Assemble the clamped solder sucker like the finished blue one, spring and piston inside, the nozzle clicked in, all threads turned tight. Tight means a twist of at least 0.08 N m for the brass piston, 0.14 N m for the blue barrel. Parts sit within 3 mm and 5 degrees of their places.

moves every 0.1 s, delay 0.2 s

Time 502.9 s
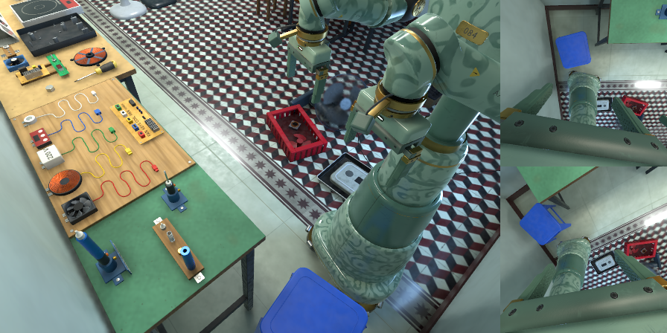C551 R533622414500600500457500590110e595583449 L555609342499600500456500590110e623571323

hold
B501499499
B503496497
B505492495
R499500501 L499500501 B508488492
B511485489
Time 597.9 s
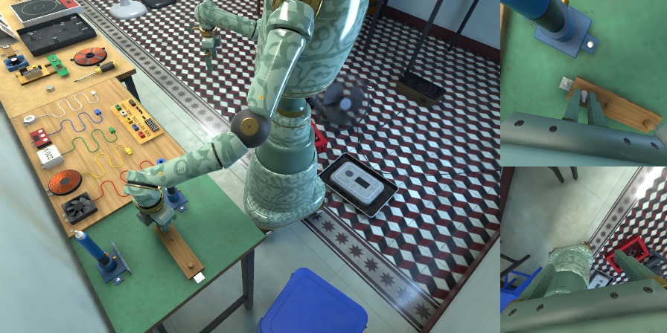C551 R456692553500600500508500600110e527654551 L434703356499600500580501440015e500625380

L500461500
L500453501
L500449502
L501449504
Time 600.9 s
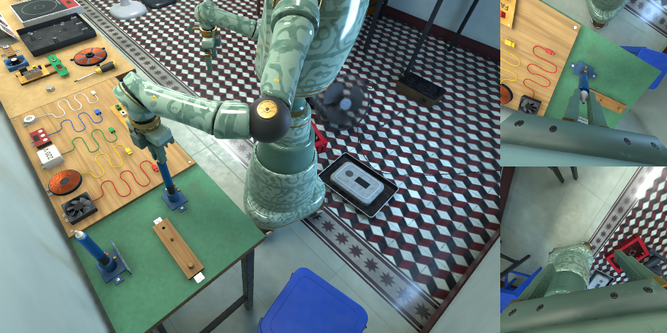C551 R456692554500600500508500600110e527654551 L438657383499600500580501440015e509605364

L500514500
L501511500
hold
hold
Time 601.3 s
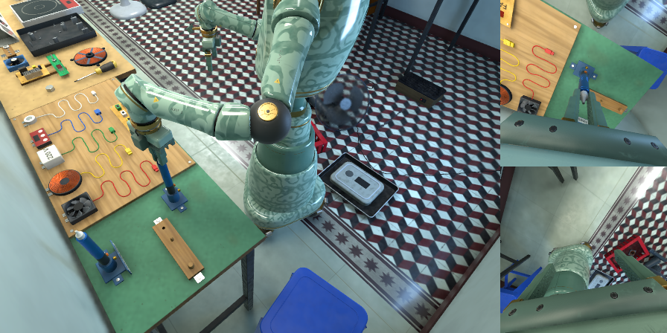C551 R456692554500600500508500600110e527654551 L438659383498600500580501440015e509607365

L500508500
L500505500
L500501500
L501499500
L501498500
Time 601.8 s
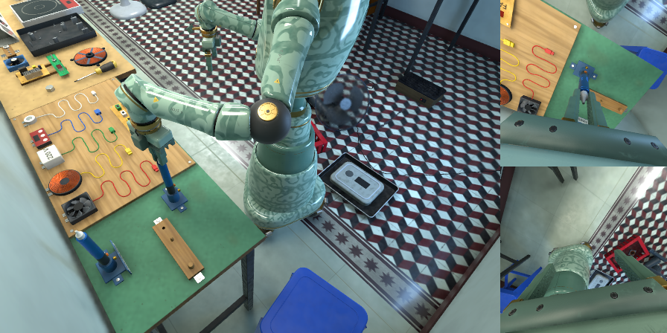C551 R456692554500600500508500600110e527654551 L438659383498600500580501440015e509607365

hold
hold
L500498500500499500540
L500498500500499500540
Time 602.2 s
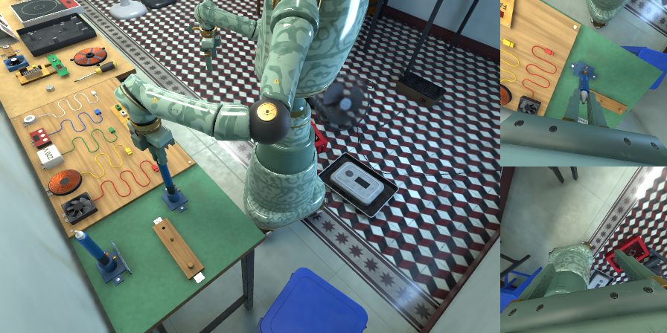C551 R456692553500600500508500600110e527654551 L438659383499600500580501440015e509606365

L501499500500500499531
hold
hold
hold
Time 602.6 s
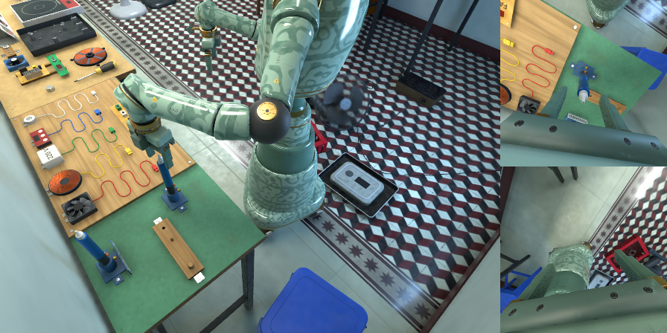C551 R456692553500600500508500600110e527654551 L438658383499600500580501441060e509606365

L500496501
L500491501
L501481500
L502469501
L509464506
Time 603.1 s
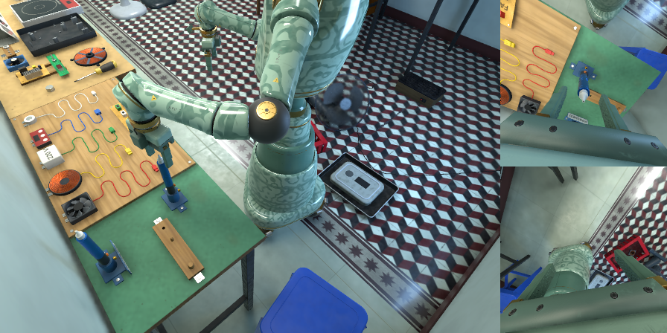C551 R456692553500600500508500600110e527654551 L438657383499600500580500440060e508605364

L521467515
L529477519500500500500e516459488
L529487519e514438490
L524494518e505426496
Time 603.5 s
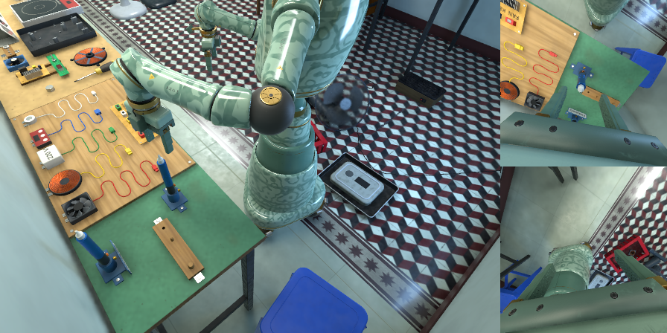C551 R456692553500600500508500600110e527654551 L442644386499600500580501441060e510593360

L520496514e504439501
L516498512501500500500
L510498507
L505499503
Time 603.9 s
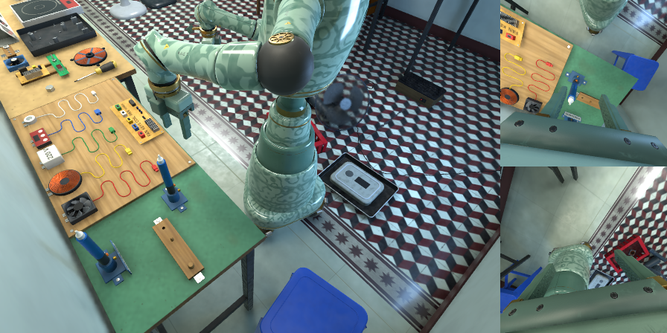C551 R456692553500600500508500600110e527654552 L453640394499600499580500440060e514568358

hold
hold
hold
hold
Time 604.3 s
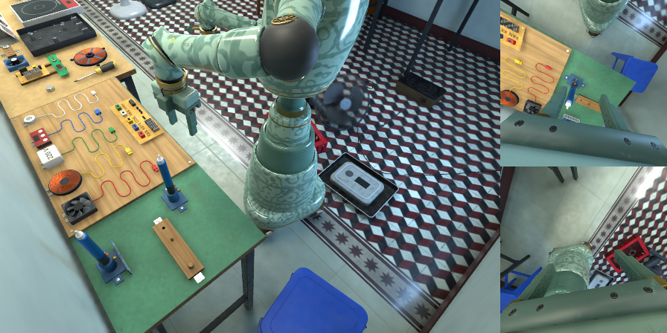C551 R456692553500600500508500600110e527655552 L455640396499600500580501441060e514563359

hold
hold
hold
hold
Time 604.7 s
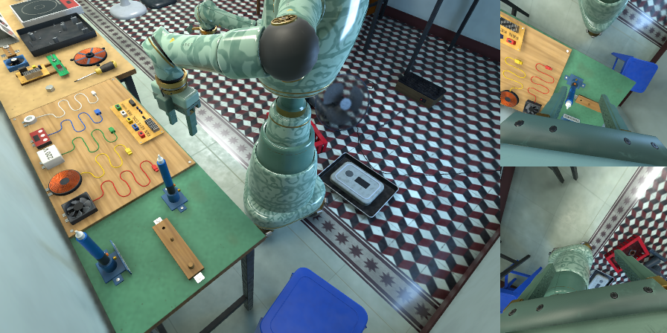C551 R456692553500600500508500600110e527655552 L455640396499600500580501441060e514563359

hold
hold
hold
hold
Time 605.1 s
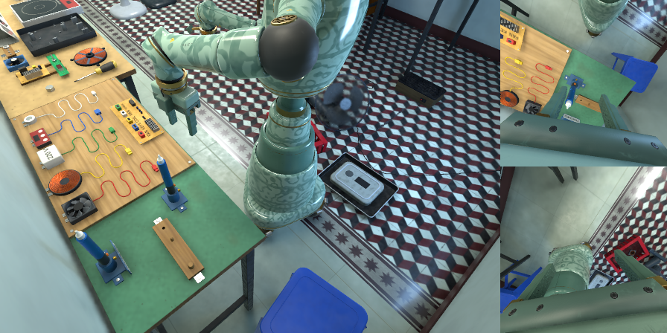C551 R456692553500600500508500600110e527655552 L455640396499600500580501441060e514563359

done
